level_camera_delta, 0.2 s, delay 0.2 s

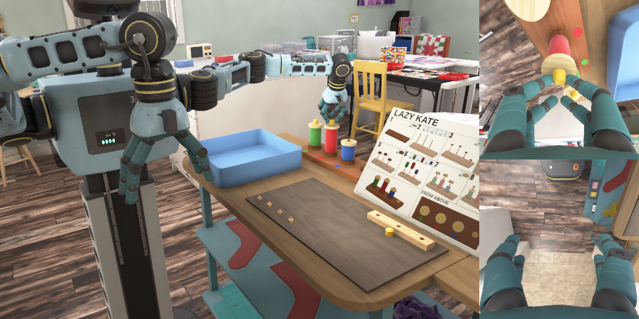R -128 254 557, 0 100 0, 85 0 53, 112, tips 19 -66 131, 19 66 131, -19 66 131, -19 -66 131. L 329 410 1413, -3 93 37, -100 0 -7, 16, tips 19 16 132, 19 -16 131, -19 -9 129, -19 10 129. Base. Camera 1408, -2 37 93, 100 5 0

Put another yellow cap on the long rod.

R500500500500500500500 L501501500500500500510t500506500i500496500m500495500r500505500 B500500500
